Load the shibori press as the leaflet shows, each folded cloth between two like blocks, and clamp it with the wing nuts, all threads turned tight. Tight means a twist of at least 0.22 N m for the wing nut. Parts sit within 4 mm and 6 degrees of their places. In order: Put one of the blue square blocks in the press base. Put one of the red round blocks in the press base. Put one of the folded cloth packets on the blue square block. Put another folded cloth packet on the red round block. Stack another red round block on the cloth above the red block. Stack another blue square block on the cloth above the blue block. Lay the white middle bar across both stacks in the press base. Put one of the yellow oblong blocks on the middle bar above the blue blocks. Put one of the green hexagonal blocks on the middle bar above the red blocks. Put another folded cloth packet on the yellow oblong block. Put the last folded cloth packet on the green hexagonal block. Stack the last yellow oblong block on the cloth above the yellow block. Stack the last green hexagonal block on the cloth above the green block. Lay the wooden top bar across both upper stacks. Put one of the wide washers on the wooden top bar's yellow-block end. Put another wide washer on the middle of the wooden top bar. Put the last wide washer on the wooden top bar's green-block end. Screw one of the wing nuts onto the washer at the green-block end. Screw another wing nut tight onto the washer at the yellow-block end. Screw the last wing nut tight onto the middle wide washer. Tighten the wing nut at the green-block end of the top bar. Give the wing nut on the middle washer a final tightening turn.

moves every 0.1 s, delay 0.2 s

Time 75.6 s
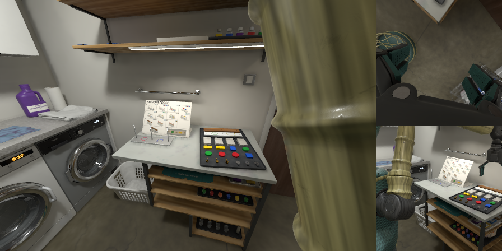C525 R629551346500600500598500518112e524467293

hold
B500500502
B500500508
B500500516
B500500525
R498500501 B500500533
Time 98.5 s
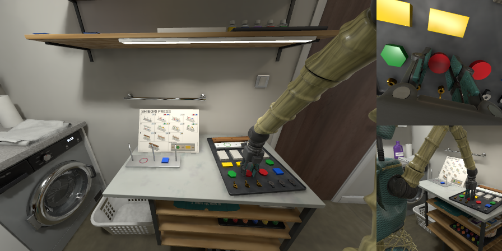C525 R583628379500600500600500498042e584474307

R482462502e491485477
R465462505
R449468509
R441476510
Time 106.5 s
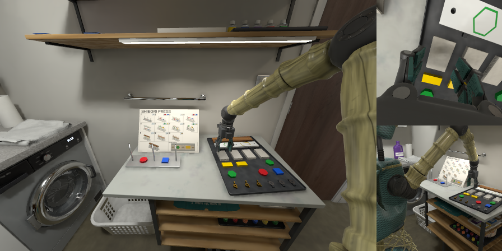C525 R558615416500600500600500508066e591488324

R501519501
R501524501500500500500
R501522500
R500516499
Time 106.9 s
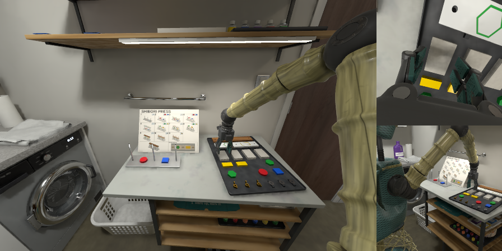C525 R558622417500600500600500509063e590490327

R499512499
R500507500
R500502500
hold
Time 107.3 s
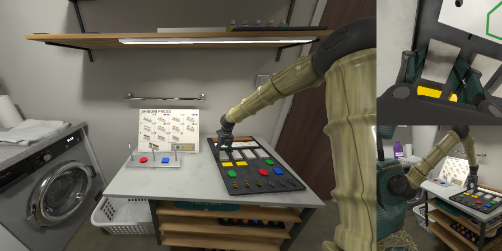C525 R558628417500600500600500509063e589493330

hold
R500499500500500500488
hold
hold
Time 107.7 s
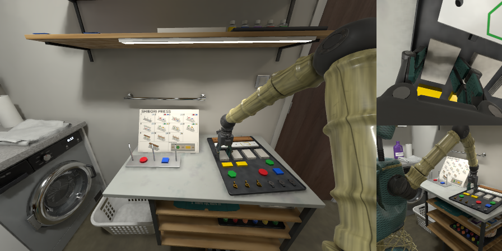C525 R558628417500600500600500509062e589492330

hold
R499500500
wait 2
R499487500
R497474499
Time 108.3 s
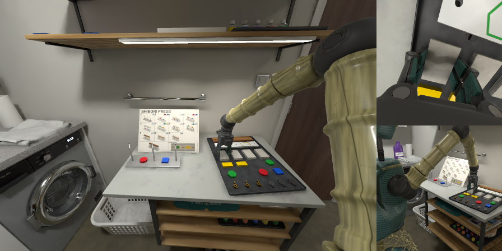C525 R558628417500600500600500509055e589492330

R485462497500498500500
R471458496500495500500e492484485
R457462495500488500500e488487489
R448468493500481500500e487491494
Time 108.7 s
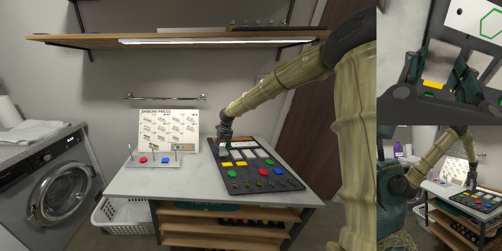C525 R552614416500600501599500512055e587487324

R445474492500475500500e489496499
R445476492500470500500e492500502
R446479492500468501500
R446480493500467501500
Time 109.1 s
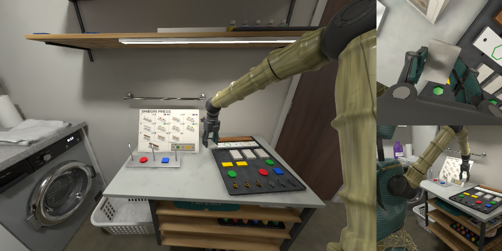C525 R529601413501600501589499546055e582484323

R446480493500467500500
R445481492500468500500
R445483492500468501500
R445485492500469501500e485509515
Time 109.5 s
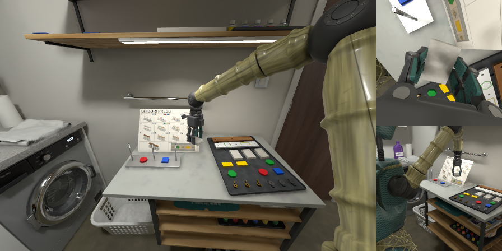C525 R505592409501600501556499583055e576485326

R443487492500470501500
R442490492500472501500
R446498492500480500500
R454508493500488500500
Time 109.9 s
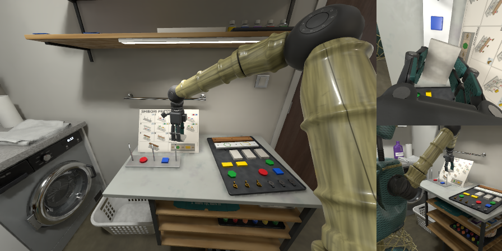C525 R481587406500600500513500599055e566489332

R470527496500494501500e479514515
R484543498e488517517
R496554499
R499554500
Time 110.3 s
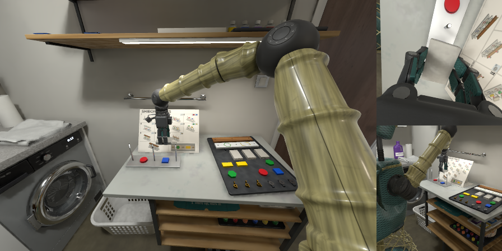C525 R466597404500600500501500600055e556494338

R500542499
R501528499
R501514500
hold
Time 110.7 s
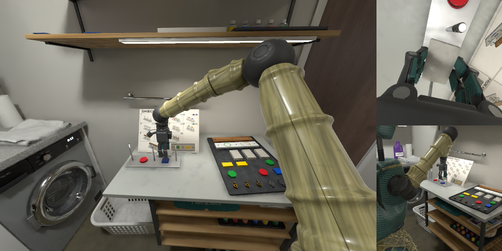C525 R466616404500600500502500600055e552500343

hold
hold
hold
hold
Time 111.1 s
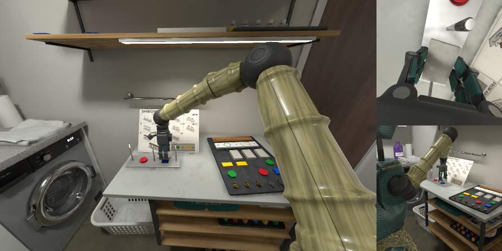C525 R466617404499600500502500600055e552500344

R500507499500500499500
R500514499
R500515499500500499500e496507505
R500510500e498506504
R500505500e499503502
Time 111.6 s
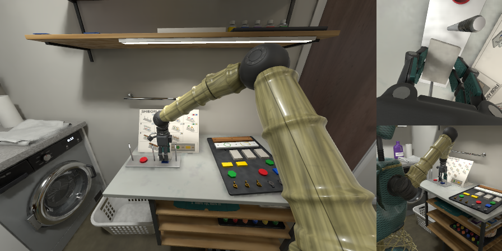C525 R466621404500600500502500600055e550502345

Re500501501
hold
hold
R500501499500500500510
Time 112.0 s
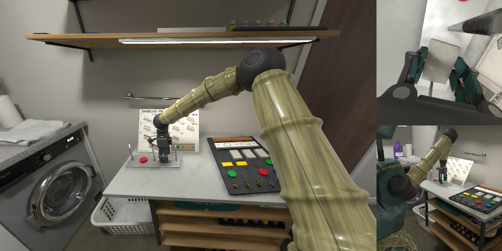C525 R466623404501600500502500600055e550503345

hold
hold
hold
hold
hold
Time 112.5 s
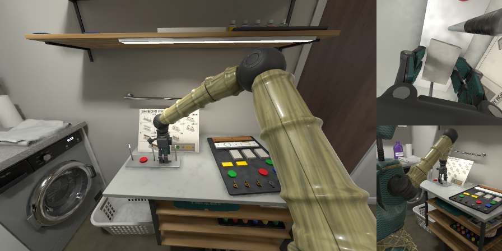C525 R466623403501600500502500600066e550503345

R500486500
R500471500
R500453500
R500443500
R504440501e514481483
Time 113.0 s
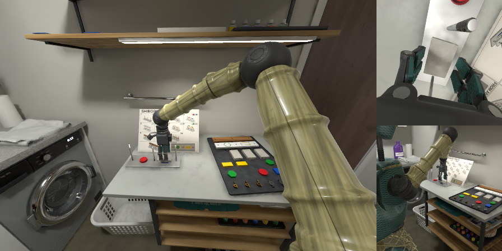C525 R466612403501600500502500600066e552498342

R511447501e518484485
R528465504500503500500e525488487
R545482507500507499500e534491488
R559496508499514500500
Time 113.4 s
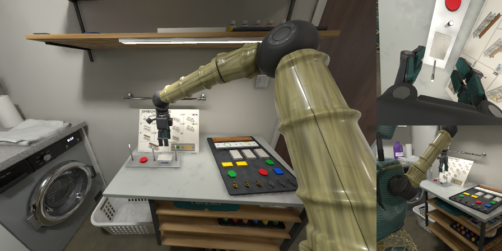C525 R472590404501600501503499600066e561490335

R564503508499520500500
R565508508500526499500
R564509509500529499500e529493485
R564511509500531499500e528495486
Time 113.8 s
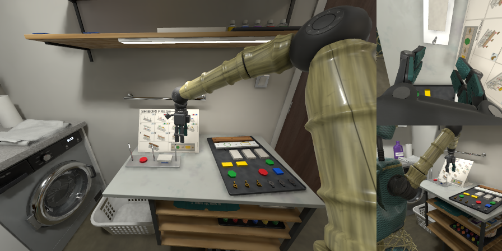C525 R499590408500600500532500595065e576487329

R565513509500531499500
R565514508500531499500
R563514508500531499500
R564516509500531499500e518500492
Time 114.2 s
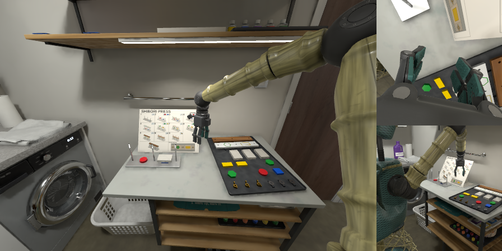C525 R527596412500600500571500571066e587486323

R564517509500531499500e518502494
R564517509500529499500
R563517508500527499500
R559519508500521499500
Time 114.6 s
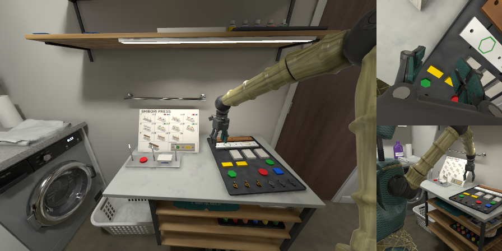C525 R555603416500600499595500532065e596486320

R554521508500514499500e520512503
R539522505500507499500e517513505
R523520503500503500500e509510506
R508511501e501504504
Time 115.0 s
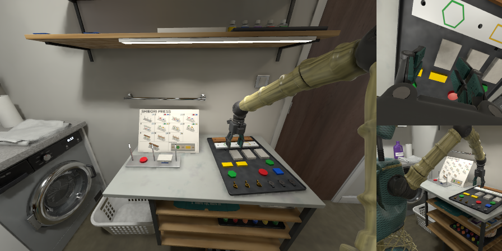C525 R577612418500600499600500509066e604491321

Re499501502
hold
hold
R499510499501500499500
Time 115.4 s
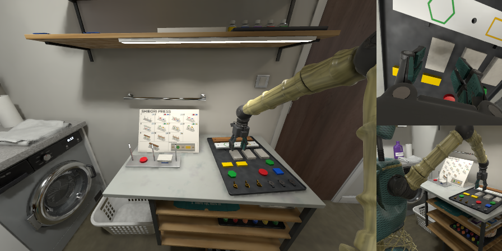C525 R580615419500600499600500508066e605492322

R499519498
R499523498501500499500
R500522499
R500517499
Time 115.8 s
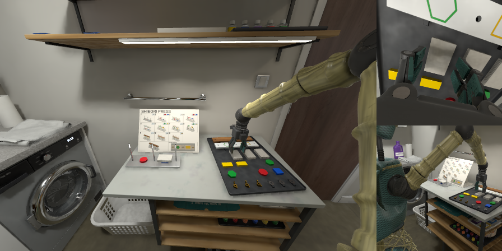C525 R580622418501600500600499508066e603493324

R500512499
R499505500
R499501500
hold
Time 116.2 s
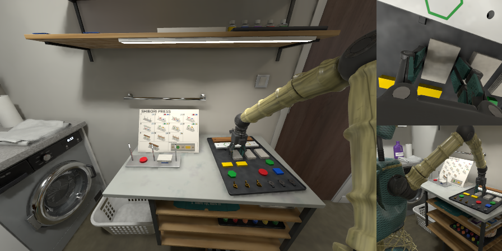C525 R580628418501600500600499508066e602495327

hold
R500500499500500500485
Re504501499
R500499500
hold
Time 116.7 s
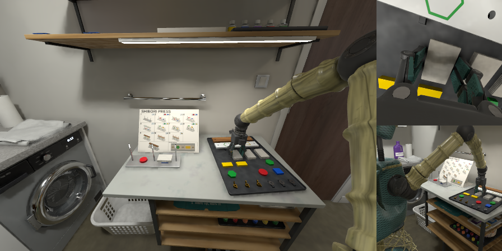C525 R580628418501600500600499508056e603496327

hold
hold
hold
R499487500
R496473500
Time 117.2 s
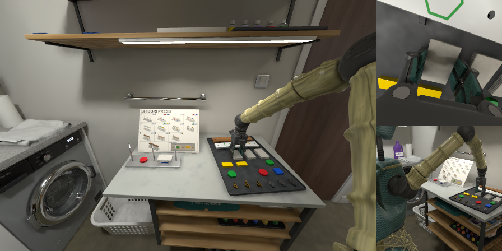C525 R580628418501600500600499508055e603496327

R483461498501499500500
R467459496500497500500
R453463496500494499500e480483491
R444470495500491500500
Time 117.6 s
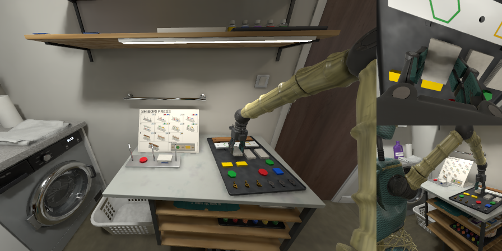C525 R575616418501600501600499509055e599489321

R440476494500486500500
R438478494499482501500
R438480494499479501500e483497504
R439481494500477501500e485499505
